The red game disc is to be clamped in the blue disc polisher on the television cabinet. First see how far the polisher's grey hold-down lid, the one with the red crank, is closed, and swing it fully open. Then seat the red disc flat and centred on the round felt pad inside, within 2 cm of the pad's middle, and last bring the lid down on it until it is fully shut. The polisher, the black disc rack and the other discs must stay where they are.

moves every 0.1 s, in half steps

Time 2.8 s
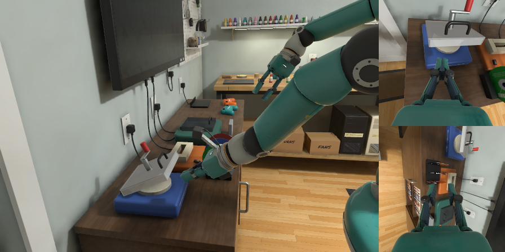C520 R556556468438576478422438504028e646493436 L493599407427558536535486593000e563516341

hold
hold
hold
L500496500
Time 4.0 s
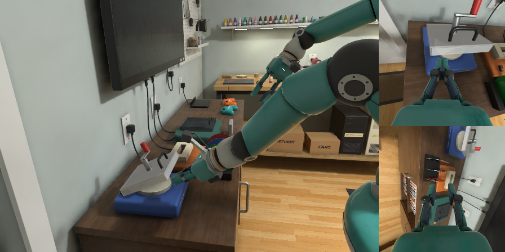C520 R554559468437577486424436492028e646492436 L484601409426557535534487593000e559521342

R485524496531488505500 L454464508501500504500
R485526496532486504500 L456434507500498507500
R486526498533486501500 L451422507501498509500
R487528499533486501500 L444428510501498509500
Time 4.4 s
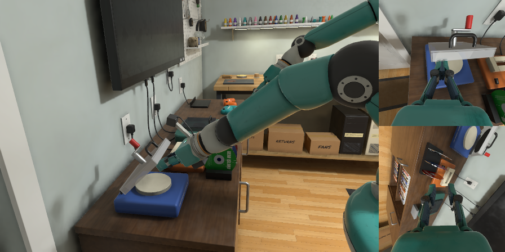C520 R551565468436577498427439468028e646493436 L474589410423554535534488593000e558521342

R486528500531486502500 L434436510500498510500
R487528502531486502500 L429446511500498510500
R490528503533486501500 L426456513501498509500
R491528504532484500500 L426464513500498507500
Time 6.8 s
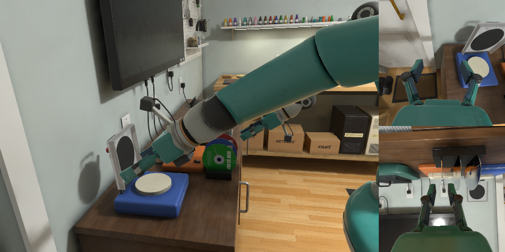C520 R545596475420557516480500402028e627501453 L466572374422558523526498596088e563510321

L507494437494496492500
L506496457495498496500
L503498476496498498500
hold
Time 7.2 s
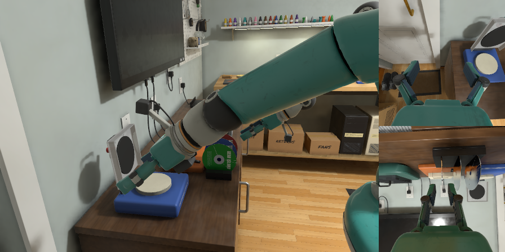C520 R545596475420557516480500402028e627501453 L467572366423561519525500597096e565507315

hold
hold
R488506501500500500496
R476516505500498500493
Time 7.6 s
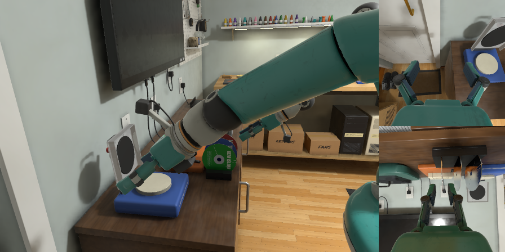C520 R544597475420557516480500402028e626502454 L467572366423561519525500597096e565508315

R472518505
R472516505500500500493
R478514503
R482510503 L502496499
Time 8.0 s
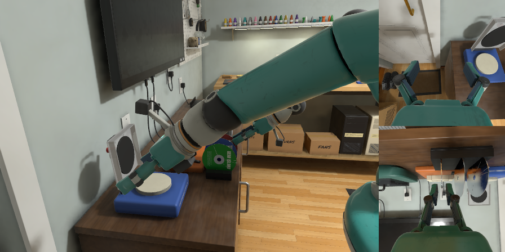C520 R538601476420558516481500402018e620505457 L467572366423561519525501597096e565508315

R490504503
hold
hold
R502498499501500502482
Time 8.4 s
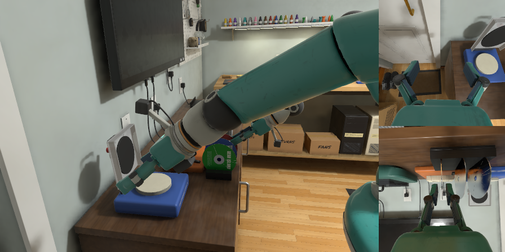C520 R537602477420557516481500402018e619506458 L467572366423561519525501597096e565507315

R502498499
hold
hold
hold
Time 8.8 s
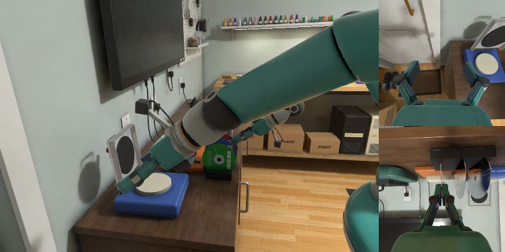C520 R537602476419557516481500402001e619506458 L467572366423561519525501597096e565507315

hold
R500494500
R500482500
R502468499
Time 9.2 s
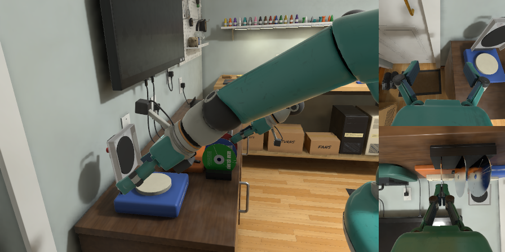C520 R537600476419557516481500402000e620506457 L467572366423561519525501597096e565508315

R502456499
R503452500
R501458502
R500466500
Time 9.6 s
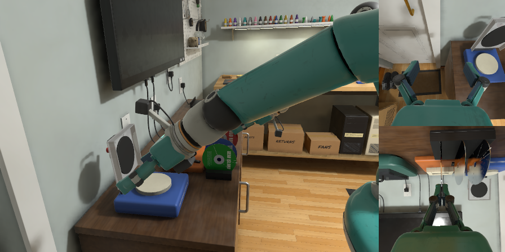C520 R537591477419557516481500402000e625501452 L467572366423561519525501597096e565508315

R500480500
hold
hold
R481480501493504505500
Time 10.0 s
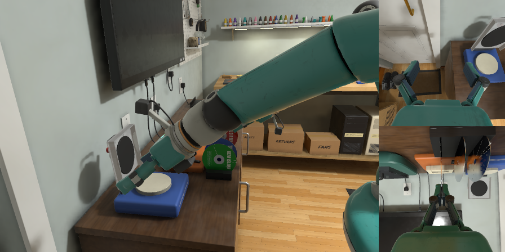C520 R537590476419557516481500402000e626500451 L467572366423561519525501597096e565507315

R461462503487510509500
R444452500482516513500
R436446496479518515500
R435448492476518515500
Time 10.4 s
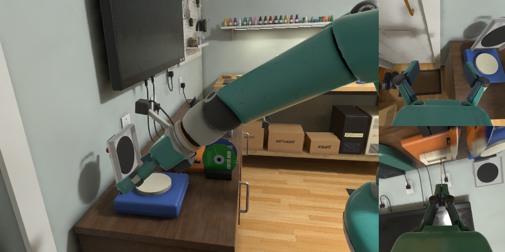C520 R523579476416551518470483406000e623500450 L467572366423561519525501597096e565507315

R438454485474518516500
R441464478472518515500
R446472472469516512500
R450482464468516510500
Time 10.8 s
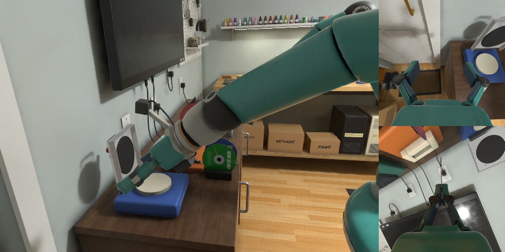C520 R510572471414548518460460417000e618501449 L467572366423561519525501597096e565507315

R452488460468514510500
R454494456468514510500
R458500451467514509500
R461506444469512508500
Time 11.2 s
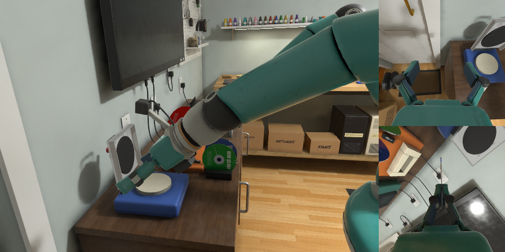C520 R500572461413546516455439435000e610502447 L467572366423561519525501597096e565507315

R463510441467512506500
R466512441467514506500
R469516439467514506500
R469520436467514506500
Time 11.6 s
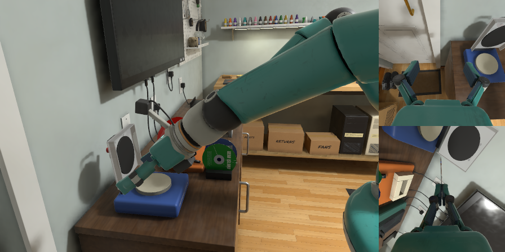C520 R493575450412546514453425454000e602505444 L467572366423561519525501597096e565507315

R471520435466514504500
R472522436466516504500
R474522435469516505500
R475522437469516505500
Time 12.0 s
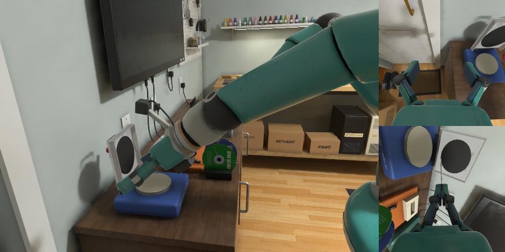C520 R486582434413547513452414484000e593508438 L467572366423561519525501597096e565507315

R475524440469518505500
R473530448473518504500
R473536455478514503500
R478542472485510503500
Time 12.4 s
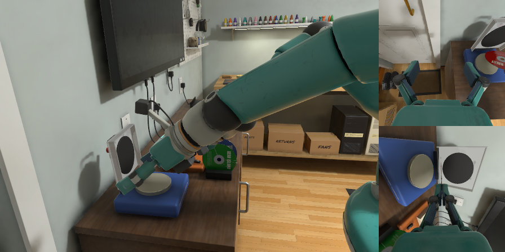C520 R480589423413547515453412506000e583513432 L467572366423561519525501597096e565507315

R485548489
R492540499498500501500
R496530501
R498514501500500500500
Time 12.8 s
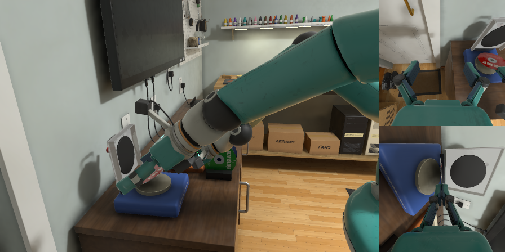C520 R478598423413547515454412508000e577519431 L467572366423561519525501597096e565507315

R500502500
hold
hold
R502498499500500500510
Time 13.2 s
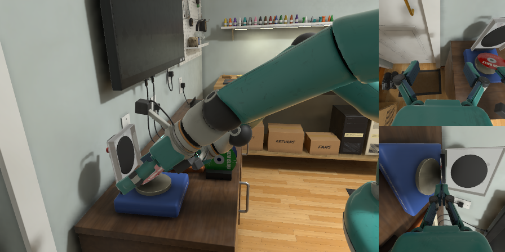C520 R478598423413547515454412508000e576519431 L467572366423561519525501597096e565507315

R502498499500500500509
hold
hold
hold
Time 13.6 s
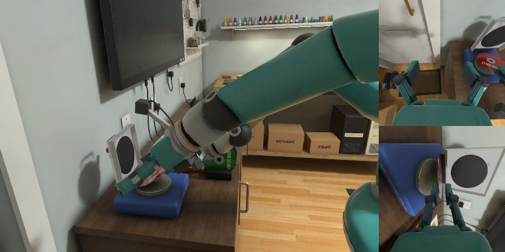C520 R478598423413547515454412508015e576520430 L467572366423561519525501597096e565507315

hold
R504502499
R509514499
R512524496
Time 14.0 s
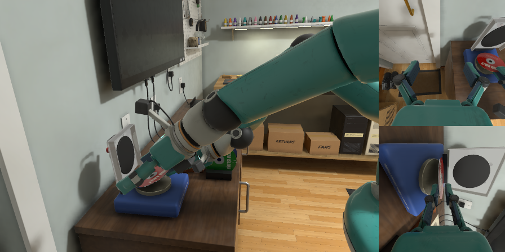C520 R479601422413547515454412508015e576520431 L467572366423561519525501597096e565507315

R512526496
R510526497
R507526500
R504524499
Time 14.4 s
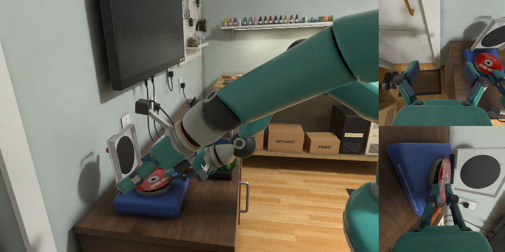C520 R481607422413547515454412508015e573523431 L467572366423561519525501597096e565507315

R504520499
R513512498
R529502496
R537484493 L503496500
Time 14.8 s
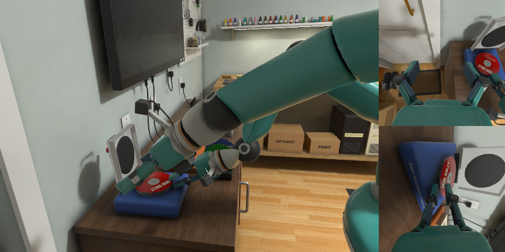C520 R485610421413547515454412508015e573524431 L467572366423561519525501597096e565507315

R536464492498502501500
R520450498491508501485
R497446507482514503500
R478448511475520503500
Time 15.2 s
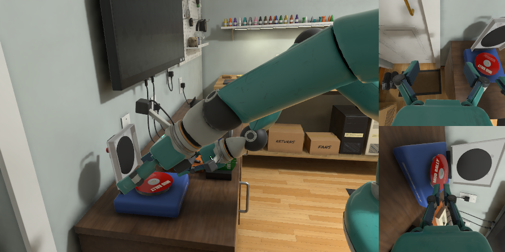C520 R487600422414547517456412520002e579517431 L467572366423561519525501597096e565507315

R472452512472522505500
R472452512470522506500
R473452514470522506500
R473450514470522506500
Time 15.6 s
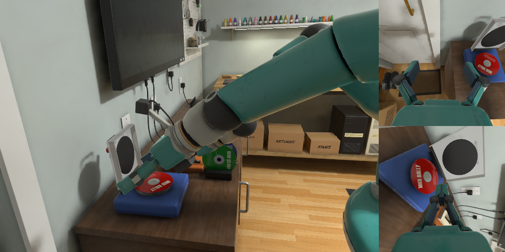C520 R481591424415548521464417543000e581514430 L467572366423561519525501597096e565507315

R475452513471520508500
R475454513471520508500
R478454513471520508500
R479454515471520508500
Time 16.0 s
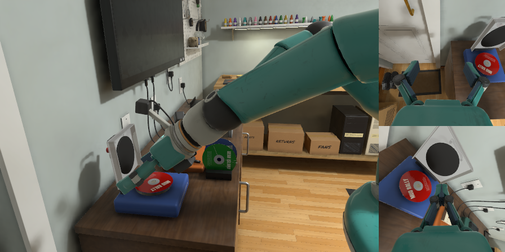C520 R475580428415548524479429568000e582513429 L467572366423561519525501597096e565507315

R479456515471518508500
R479458515470518509500
R479460515470520509500
R477462516470520509500
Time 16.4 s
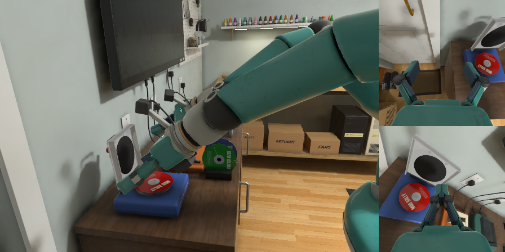C520 R470572431416548525494446584000e583512429 L467572366423561519525501597096e565507315

R476464515471518511500
R473468517473518510500
R469472519471520511500
R464476518471520511500
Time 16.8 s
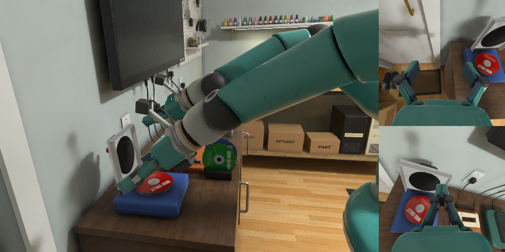C520 R463566435416547527511467594000e580515429 L467572366423561519525501597096e565507315

R459478519472518512500
R455484520472518512500
R449492521473518514500
R439498521479514512500
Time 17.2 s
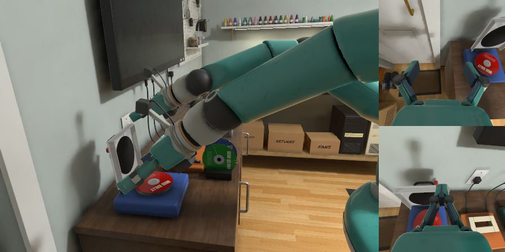C520 R452564439415545528526488596000e573522427 L467572366423561519525501597096e565507315

R431504520487510509500
R439512514493506505500
R459524507
R478522503
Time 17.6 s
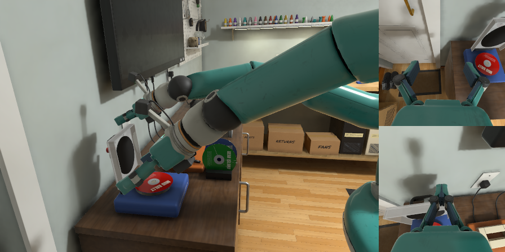C520 R441568442416545529530494595000e563539423 L467572366423561519525501597096e565507315

hold
hold
hold
hold
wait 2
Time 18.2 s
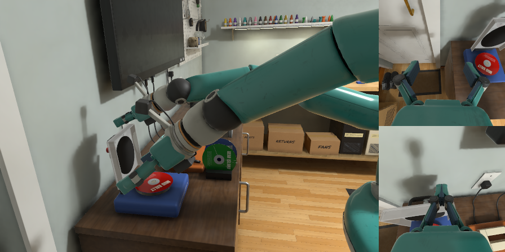C520 R440569442415544529529493595000e561541423 L467572366423561519525501597096e565507315

R500496500
hold
hold
hold
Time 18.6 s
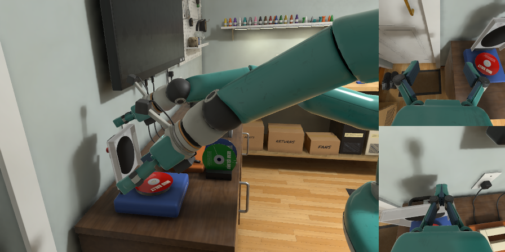C520 R440569442415544529529493595000e561542423 L467572366423561519525501597096e565507315

R504502502500498503500
R510510503
R527510500499500498500
R545504495
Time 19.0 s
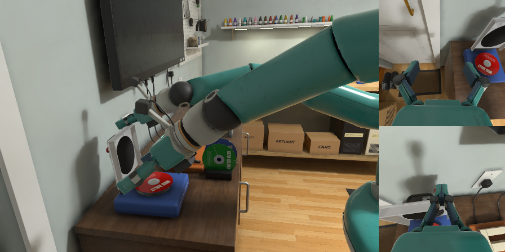C520 R442571442415544529529494596000e564537425 L467572366423561519525501597096e565507315

R568506489498502494500
R583514486499502491500
R587526485500502490500
R584536484499504488500
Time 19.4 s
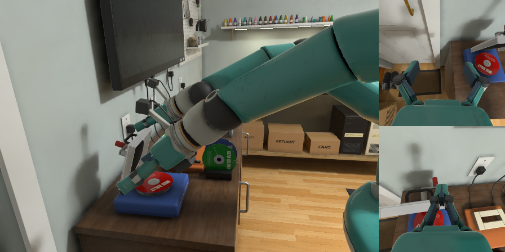C520 R458573440417548529530493595000e574521429 L467572366423561519525501597096e565507315

R580548485499504488500
R574556487499502488500
R565566488499502488500
R556570492500504490500
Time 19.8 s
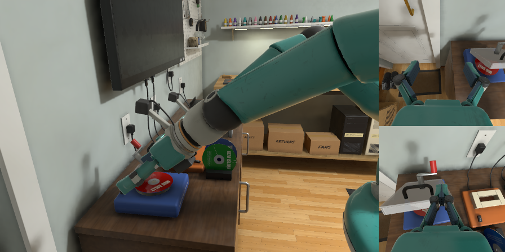C520 R474585437422554531531491595000e580516431 L467572366423561519525501597096e565507315

R543568494500504490500
R528560495500502490500
R519548496500502493500
R513538498500502493500
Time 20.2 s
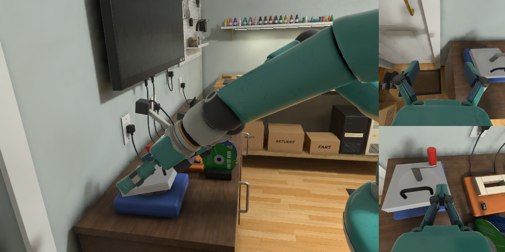C520 R481599436426559532532489594000e578518431 L467572366423561519525501597096e565507315

R509528499
R506520498500500497500
R504514499
R502510499
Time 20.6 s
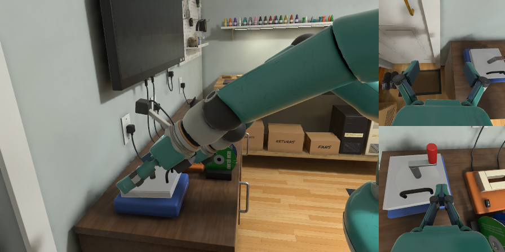C520 R482604435427560533532488594000e576520431 L467572366423561519525501597096e565507315

R502506499499500498500
R500502500
R500502500
hold
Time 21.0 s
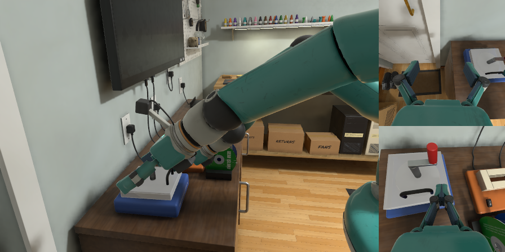C520 R482605435428561532532488594000e575521431 L467572366423561519525501597096e565507315

R500502500
R502502499
R502504499
R502506499
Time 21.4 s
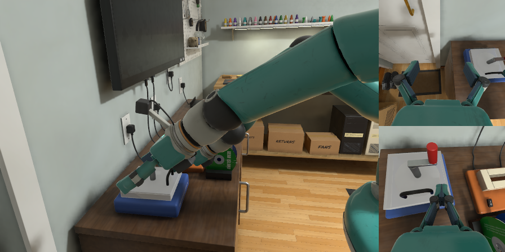C520 R482606435428561533532488594000e575521431 L467572366423561519525501597096e565507315

hold
R502506499500500497500
hold
hold
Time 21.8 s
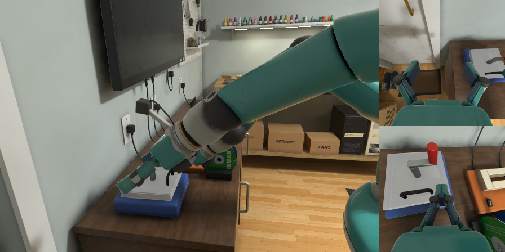C520 R482606435428561533532487594000e575521431 L467572366423561519525501597096e565507315

R508486497
R514464495499500498524
R520436491
R530422486500500500540
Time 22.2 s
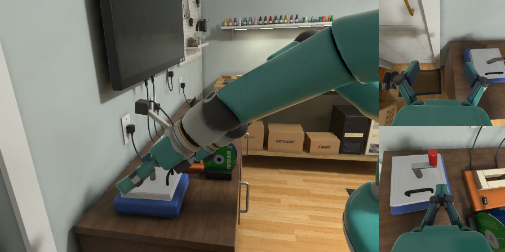C520 R485599434428561533532488594000e579516431 L467572366423561519525501597096e565507315

R533420484500500500540
R531428485500500500540
R526444489500500500540
R519460492500500500540
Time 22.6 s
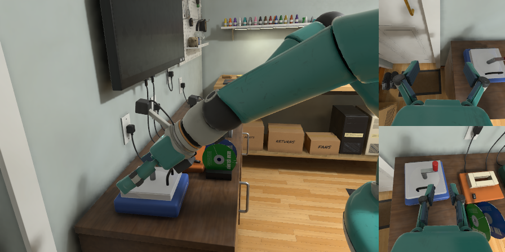C520 R491584431428561533532488594042e589507430 L467572366423561519525501597096e565507315

R509478496500500500540
R504492499500500500540
hold
hold
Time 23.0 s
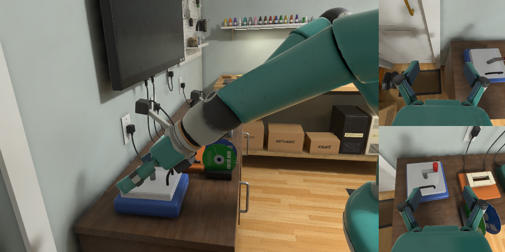C520 R492582431428561533532488594096e591505430 L467572366423561519525501597096e565507315

hold
hold
hold
hold
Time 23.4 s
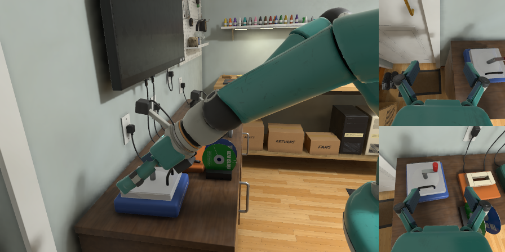C520 R493582431428561533532488594096e591505430 L467572366423561519525501597096e565507315

hold
hold
hold
hold
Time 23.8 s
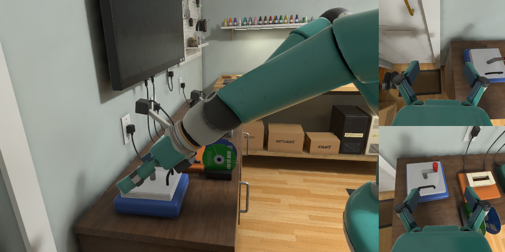C520 R493582431428561533532488594096e591505430 L467572366423561519525501597096e565507315

done
